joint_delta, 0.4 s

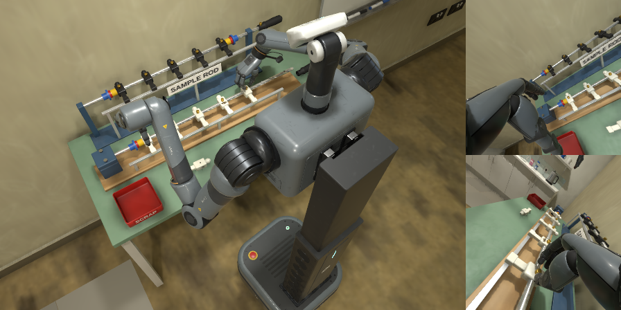R joints 34 48 -42 82 96 -62 -66, 570 -197 127, 1 7 -100, 12 99 7, 18, tips 17 29 123, 25 64 125, 6 64 124, -13 40 67. L joints 8 20 13 137 24 -109 8, 469 336 372, 0 0 -100, -100 0 0, 96, tips 17 13 122, 29 -106 123, 6 -107 125, -18 -107 121. Torso joints 834. Base. Camera -333 512 1390, 44 -30 -85, -61 -79 -4

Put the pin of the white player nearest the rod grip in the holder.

R496481497474499507475493t500504500i500495500m500495500r500500499 B500500500
